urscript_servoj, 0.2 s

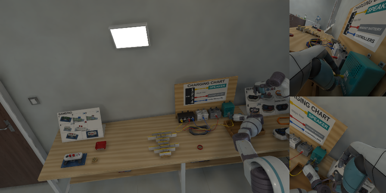R joints 102 38 -47 100 52 -99 43, 813 -180 1173, 0 0 -100, 100 1 0, 9, tips 24 37 133, 26 79 136, 9 54 92. L joints 91 -11 -80 38 -7 -98 166, 968 -70 848, 83 20 -53, 12 -98 -17, 0, tips 20 -47 151, 24 -71 153, 8 -55 79. Torso joints 434. Base. Camera -423 731 2186, 82 0 -57, -8 -99 -12
servoj([1.7774, 0.6620, -0.8249, 1.7508, 0.9126, -1.7299, 0.7561]) # right
rq_move(235) # right
set_thumb([0.024, 0.037, 0.133]) # right
set_index([0.026, 0.079, 0.136]) # right
set_middle([0.009, 0.054, 0.092]) # right
servoj([1.5844, -0.1962, -1.3986, 0.6677, -0.1303, -1.7018, 2.8972]) # left
rq_move(255) # left
set_thumb([0.020, -0.047, 0.151]) # left
set_index([0.024, -0.071, 0.153]) # left
set_middle([0.008, -0.055, 0.079]) # left
set_torso([0.434])
set_base([0.000, 0.000, 0.0000])

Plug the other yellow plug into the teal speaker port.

servoj([1.7768, 0.6619, -0.8249, 1.7492, 0.9127, -1.7289, 0.7552]) # right
rq_move(234) # right
servoj([1.5864, -0.2083, -1.3974, 0.6399, -0.1311, -1.6857, 2.8998]) # left
set_thumb([0.023, -0.062, 0.146]) # left
set_index([0.027, -0.057, 0.148]) # left
